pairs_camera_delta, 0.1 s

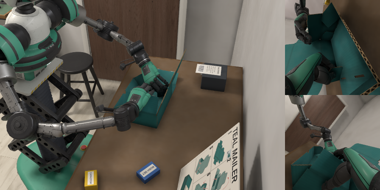R -8 26 1190, 23 24 94, 27 -95 17, 94, tips 16 -10 123, 21 99 126, 4 99 125, -12 100 122, -28 97 106. L 84 -21 1331, 66 60 46, 1 -62 79, 0, tips 13 -38 123, 21 -52 126, 5 -49 124, -12 -49 120, -27 -49 109. Base. Camera 861, -2 -78 -63

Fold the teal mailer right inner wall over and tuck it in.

R: position x=+1 y=+2 z=+0 rotation rx=+0.2 ry=+0.0 rz=+0.0 grip=-15 thumb thumb_x=+0 thumb_y=+10 thumb_z=+2 middle middle_x=+0 middle_y=+0 middle_z=+1 ring ring_x=+0 ring_y=+0 ring_z=+0 little little_x=-1 little_y=+3 little_z=-2 | L: position x=-2 y=+13 z=+9 rotation rx=+0.6 ry=-0.6 rz=+1.5 grip=+1 thumb thumb_x=+7 thumb_y=-32 thumb_z=-16 index index_x=-2 index_y=+21 index_z=-10 middle middle_x=+0 middle_y=+6 middle_z=-3 ring ring_x=+0 ring_y=+0 ring_z=+0 little little_x=+0 little_y=-1 little_z=+0 | base forward=+0 left=+0 turn_left=+0.0
